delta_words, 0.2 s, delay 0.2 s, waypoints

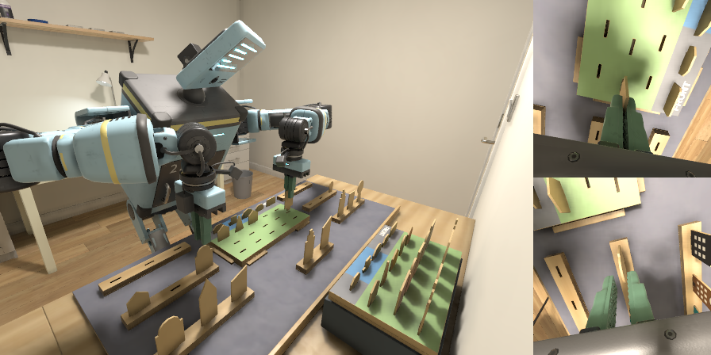R -131 327 480, 0 100 1, 76 0 -65, 14. L 84 349 761, 0 100 0, -76 0 65, 2. Base. Camera 444, 1 36 93, 100 -3 0

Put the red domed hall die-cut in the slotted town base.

R down 5 tipaway 0 L up 1 cw 1 close 2 B500500500
